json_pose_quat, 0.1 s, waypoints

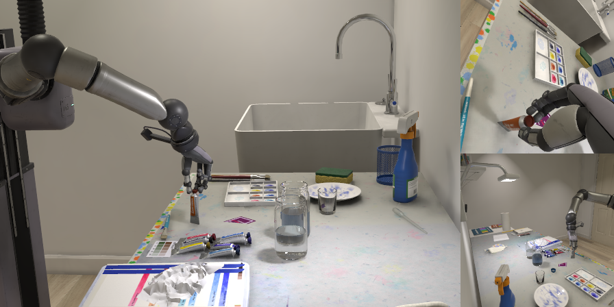R 499 -196 848, -9 -14 -99, 54 82 -17, 17, tips 13 25 105, 20 54 105, 5 54 105, -8 33 55. Camera 780 -1536 1265, -14 96 -24, 99 13 -4
{"arm": {"position": [0.499, -0.196, 0.848], "rotation": [0.025, -0.287, -0.954, 0.081], "gripper": 0.017, "thumb": [0.013, 0.025, 0.105], "index": [0.020, 0.054, 0.105], "middle": [0.005, 0.054, 0.105], "ring": [-0.008, 0.033, 0.055]}}

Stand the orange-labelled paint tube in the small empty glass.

{"arm": {"position": [0.496, -0.198, 0.846], "rotation": [0.001, -0.288, -0.957, 0.004], "gripper": 0.016, "index": [0.020, 0.055, 0.105], "ring": [-0.008, 0.034, 0.055]}}
